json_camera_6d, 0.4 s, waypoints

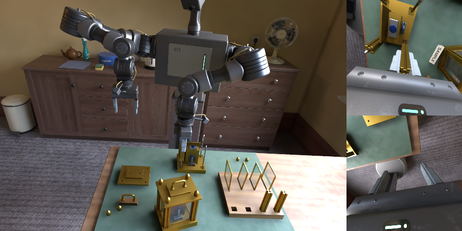R -219 -23 1065, -7 86 50, -100 -6 -4, 80. L 43 138 1002, -6 86 50, 1 50 -86, 18. Base. Camera 765, 7 -86 -50
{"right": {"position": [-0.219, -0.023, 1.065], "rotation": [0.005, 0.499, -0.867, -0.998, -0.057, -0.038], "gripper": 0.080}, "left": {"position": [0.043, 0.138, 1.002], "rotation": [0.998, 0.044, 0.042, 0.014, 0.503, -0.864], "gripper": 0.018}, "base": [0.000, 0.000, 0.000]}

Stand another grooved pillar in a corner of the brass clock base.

{"right": {"position": [-0.219, -0.023, 1.066], "rotation": [0.013, 0.500, -0.866, -0.998, -0.050, -0.043], "gripper": 0.080}, "left": {"position": [0.040, 0.174, 1.023], "rotation": [0.997, 0.057, 0.043, 0.009, 0.503, -0.864], "gripper": 0.000}, "base": [0.000, 0.000, 0.000]}
